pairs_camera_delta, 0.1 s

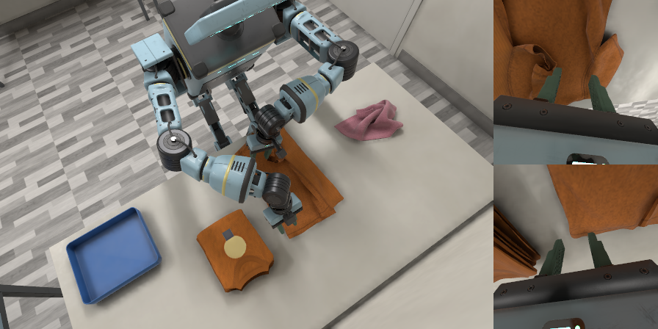R 134 201 943, 25 64 73, 84 -51 16, 40. L 46 -27 1046, -12 52 85, -92 26 -29, 45. Base. Camera 999, -7 -43 -90

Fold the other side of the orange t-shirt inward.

R: position x=+0 y=+0 z=+0 | L: position x=-23 y=+11 z=-14 | base forward=+0 left=+0 turn_left=+0.0
